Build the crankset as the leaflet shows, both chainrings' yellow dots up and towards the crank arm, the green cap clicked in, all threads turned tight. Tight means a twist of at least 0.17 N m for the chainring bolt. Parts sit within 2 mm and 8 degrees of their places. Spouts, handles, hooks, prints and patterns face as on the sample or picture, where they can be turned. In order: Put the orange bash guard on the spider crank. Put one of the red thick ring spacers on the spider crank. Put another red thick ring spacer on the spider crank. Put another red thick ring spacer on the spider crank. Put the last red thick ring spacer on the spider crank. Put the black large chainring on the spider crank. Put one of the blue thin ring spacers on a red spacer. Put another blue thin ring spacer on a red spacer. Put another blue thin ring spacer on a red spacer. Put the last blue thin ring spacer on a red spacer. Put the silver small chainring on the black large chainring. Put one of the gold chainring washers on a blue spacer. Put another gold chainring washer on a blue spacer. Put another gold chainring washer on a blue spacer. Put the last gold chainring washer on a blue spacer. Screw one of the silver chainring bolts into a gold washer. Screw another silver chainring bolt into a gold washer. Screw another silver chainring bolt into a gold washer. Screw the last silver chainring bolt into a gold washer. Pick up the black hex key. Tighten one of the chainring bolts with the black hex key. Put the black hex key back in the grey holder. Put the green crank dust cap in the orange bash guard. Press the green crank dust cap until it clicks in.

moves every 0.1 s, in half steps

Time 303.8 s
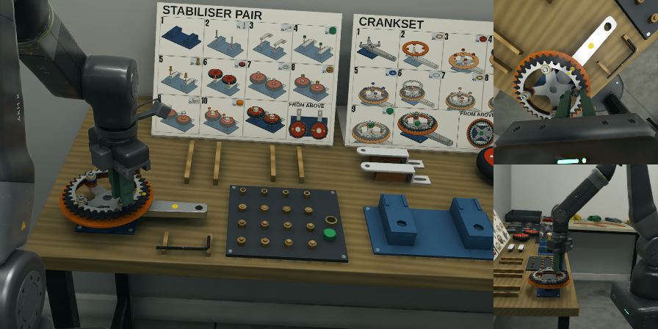C535 R454664459500600500578500437018e433530410

R501500498500394500500
R499498497500392500500
R498498499500392500500
R500500500501394498500
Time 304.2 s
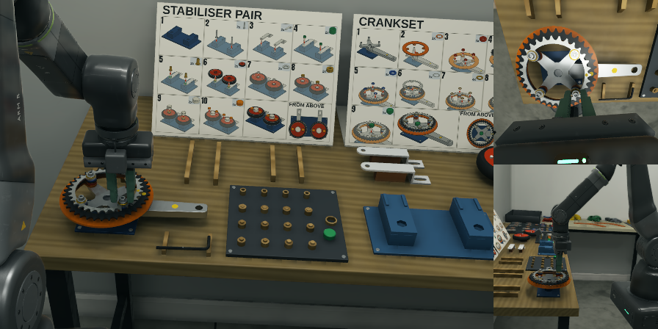C535 R454664459500600500599500514018e433530410

R501500498501394498500
R499500497500392500500
R499498497500392500500
R500498500500394500500
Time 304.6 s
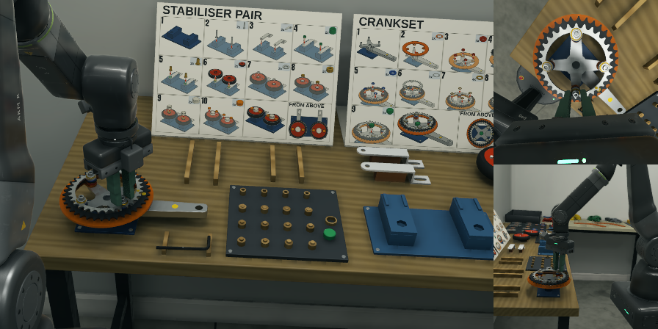C535 R454664459500600500557500582018e433530410

R500500500500394500500
R501500498500392500500
R499498497500392500500
R499498497500392500500
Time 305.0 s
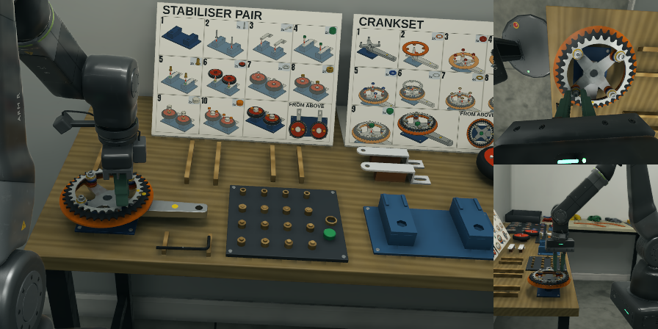C535 R454664459500600500479500598018e433530410

R500500500500394500500
R500500500502394501500
R501498498502392501500
R499498497501400498500
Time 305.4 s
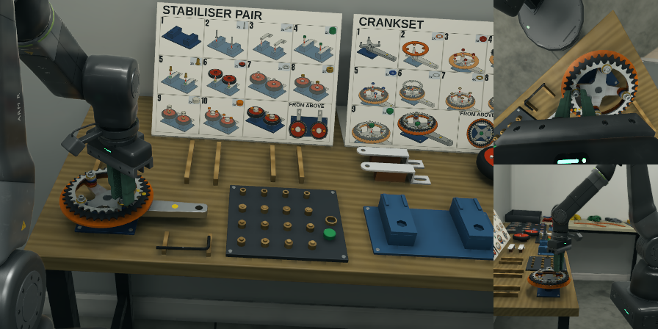C535 R454664459500600500414500552018e433530410

R499500497500438500500
hold
R500500500500498500500
R500498500501500498482
